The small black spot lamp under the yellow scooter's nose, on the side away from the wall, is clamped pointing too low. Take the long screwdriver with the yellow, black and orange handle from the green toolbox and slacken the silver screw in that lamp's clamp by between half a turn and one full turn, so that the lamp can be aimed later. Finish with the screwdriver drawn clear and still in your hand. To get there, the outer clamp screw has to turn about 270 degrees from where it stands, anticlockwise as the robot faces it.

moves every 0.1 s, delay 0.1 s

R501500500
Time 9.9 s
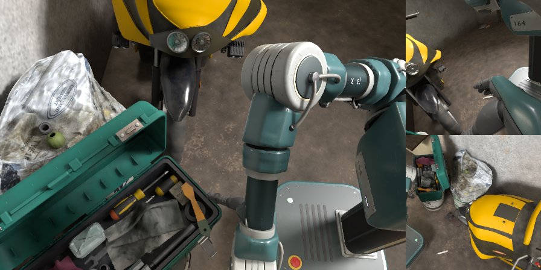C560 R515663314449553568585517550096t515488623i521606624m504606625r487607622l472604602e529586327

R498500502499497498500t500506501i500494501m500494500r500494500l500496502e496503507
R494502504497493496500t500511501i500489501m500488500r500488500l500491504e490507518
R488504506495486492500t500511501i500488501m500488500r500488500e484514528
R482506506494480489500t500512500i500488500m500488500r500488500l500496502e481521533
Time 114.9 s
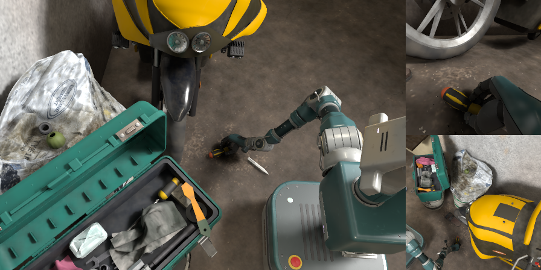C560 R527835424452586481445486582021t516532624i521570625m505566626r488561622l472563610e615736425

hold
Rt500522492
Rt500512497i500495499m500492497r500499500
Rt500501500i499500500m500500501r499500500
Rt500499500i500501500m500501500r500501500l500501500
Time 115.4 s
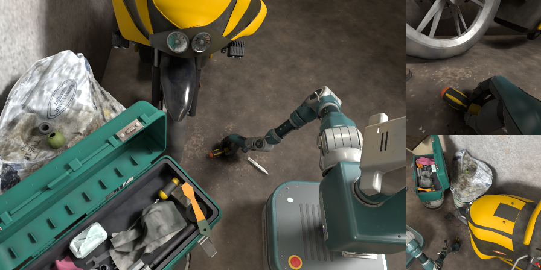C560 R527835424452586482445486582022t516530624i522569625m504566626r487561622l472563610e616736425

Ri500502500m500502500r500502500l500502500
Rt500499499i500502500m500502499r500503500l500503500
Rt500498500i500503500m500503500r500503500l500504500
Rt500489500i500510500m500508499r500512500l501511500
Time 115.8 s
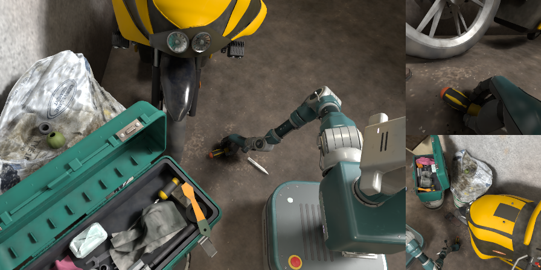C560 R527835424452586482445486582027t516529624i521572625m504568626r487563621l472566610e615736425

Rt499486500i500512500m500511499r501513500l500513500
Rt499489500i500507500m500508499r500514500l500512499
Ri500501500r500507500
Ri500497500r500503500
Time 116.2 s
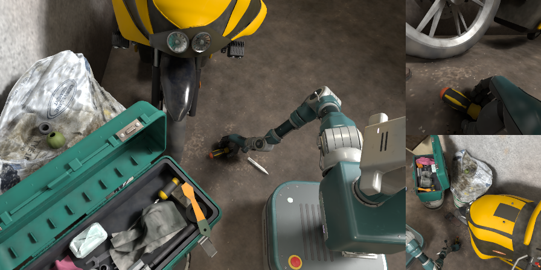C560 R527835424452586482445486582050t515516624i521583625m504578626r488577621l472579609e615736425

Ri500496500
hold
R500498500e503502498
Re505503497
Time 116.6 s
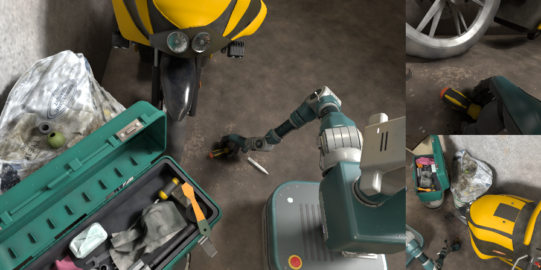C560 R527835424452586482445486582050t515514624i521579625m504579625r488580621l472582609e616736425

R500498500
R497498499501500499500e501503498
R494497498501502496500
R489498496502504492500
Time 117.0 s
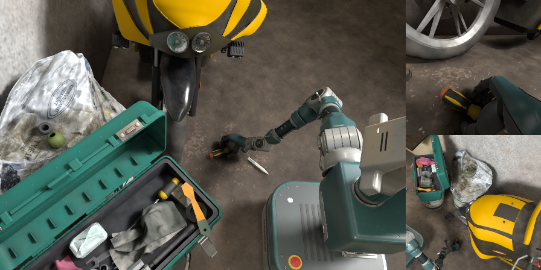C560 R527835424452586482445486582050t515514624i521579625m504579625r488580621l472582609e617736425

R485497496503506488500
R483498494503508486500
R482499493503508485500
R482500492503508485500
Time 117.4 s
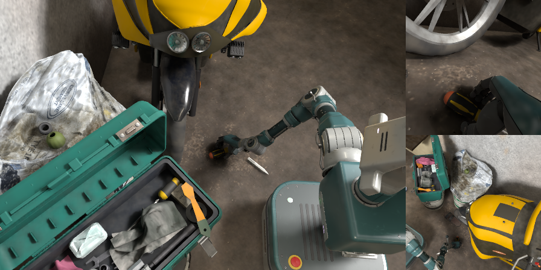C560 R522834422464592489450491586050t515514624i521579625m504579625r488580621l472582609e609737426

R482500493503508484500
R482501494503508484500
R481502494503508485500
R484503494502507487500
